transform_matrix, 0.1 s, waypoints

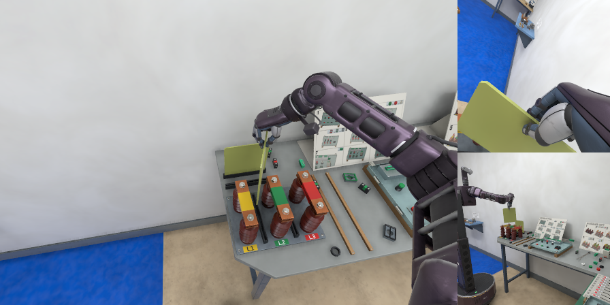R 522 -171 385, 0 -1 -100, 40 92 -1, 0, tips 13 32 104, 20 43 105, 6 43 105, -8 34 49, -18 33 44. Base. Head -9 49. Camera 129 -15 820, 65 -10 -75, -15 -99 0
matrix: -0.916 0.402 -0.001 0.522 0.402 0.916 -0.006 -0.171 -0.001 -0.006 -1.000 0.385; gripper: 0.000; thumb: 0.013 0.032 0.104; index: 0.020 0.043 0.105; middle: 0.006 0.043 0.105; ring: -0.008 0.034 0.049; little: -0.018 0.033 0.044
base: 0.000 0.000 0.000
head: -0.151 0.852

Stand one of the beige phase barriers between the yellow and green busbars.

matrix: -0.994 0.106 -0.006 0.489 0.106 0.994 -0.003 -0.171 0.006 -0.004 -1.000 0.381; thumb: 0.017 0.062 0.087; index: 0.016 0.026 0.097; middle: 0.003 0.030 0.096; little: -0.017 0.033 0.044
base: 0.000 -0.001 0.000
head: -0.148 0.852
